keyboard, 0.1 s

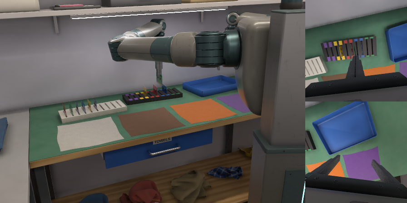R 417 375 1532, 0 100 0, 100 0 -4, 128. L 20 397 1521, 0 100 0, 95 0 33, 1. Base. Camera 534, -1 34 94, 100 4 0

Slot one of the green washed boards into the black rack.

L> d14 w9
